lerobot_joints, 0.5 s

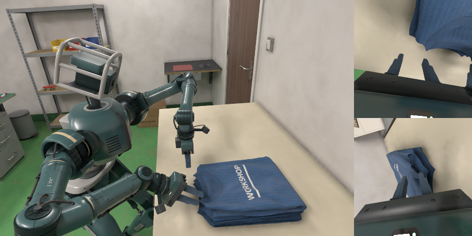R joints 101 55 -112 131 -154 50 -9, 497 -128 879, 78 34 -53, -48 -21 -85, 31. L joints 114 22 -105 104 -71 81 -80, 407 48 893, 1 2 -100, 38 -92 -1, 50. Torso joints 258. Base. Camera 654 -660 1467, -33 83 -44, 94 35 -6
{"right_j1.pos": 100.8, "right_j2.pos": 55.3, "right_j3.pos": -111.8, "right_j4.pos": 131.0, "right_j5.pos": -153.7, "right_j6.pos": 50.4, "right_j7.pos": -9.0, "right_grip.pos": 28, "left_j1.pos": 114.2, "left_j2.pos": 22.4, "left_j3.pos": -105.1, "left_j4.pos": 104.5, "left_j5.pos": -70.5, "left_j6.pos": 80.6, "left_j7.pos": -80.1, "left_grip.pos": 45, "t1.pos": 257.8, "forward.pos": 0.0, "left.pos": 0.0, "turn_left.pos": 0.0}

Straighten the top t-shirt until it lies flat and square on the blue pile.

{"right_j1.pos": 116.3, "right_j2.pos": 56.4, "right_j3.pos": -118.2, "right_j4.pos": 127.2, "right_j5.pos": -121.7, "right_j6.pos": 42.4, "right_j7.pos": -33.3, "right_grip.pos": 30, "left_j1.pos": 114.2, "left_j2.pos": 22.4, "left_j3.pos": -105.1, "left_j4.pos": 104.5, "left_j5.pos": -70.4, "left_j6.pos": 80.7, "left_j7.pos": -80.2, "left_grip.pos": 45, "t1.pos": 257.1, "forward.pos": -0.1, "left.pos": 0.3, "turn_left.pos": 0.0}
